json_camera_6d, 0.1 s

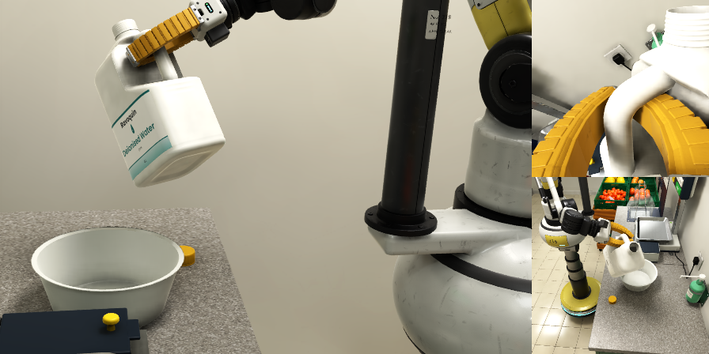R -218 -194 1338, -82 51 -25, -20 14 97, 0. Camera 671, 5 -94 -33
{"arm": {"position": [-0.218, -0.194, 1.338], "rotation": [-0.530, -0.848, 0.012, -0.204, 0.141, 0.969], "gripper": 0.000}}

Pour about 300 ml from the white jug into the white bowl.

{"arm": {"position": [-0.214, -0.192, 1.316], "rotation": [-0.583, -0.810, 0.067, -0.177, 0.207, 0.962], "gripper": 0.000}}
